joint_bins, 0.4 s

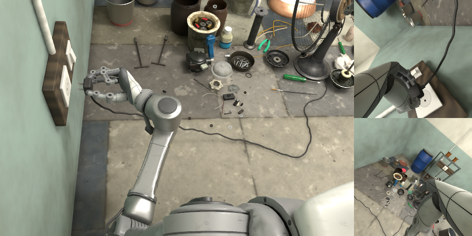R joints 85 72 -57 116 -105 85 -117, 560 -194 700, 0 0 -100, 100 0 0, 104, tips 9 -10 133, 25 112 135, 7 113 135, -11 113 131. L joints 12 17 -18 87 -69 -72 -2, 609 446 441, 1 100 -1, -100 1 0, 30, tips 15 -28 134, 26 -74 135, 7 -74 135, -11 -47 60. Torso joints 276. Camera -8 315 1163, 57 -11 -81, -8 -99 8

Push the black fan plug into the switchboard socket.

128 128 128 128 128 128 128 255 128 128 128 128 128 128 128 128 128 128 128 128 128 129 129 128 129 129 128 37 128 128 128 128 128 128 128 128 128 128 128 128 128
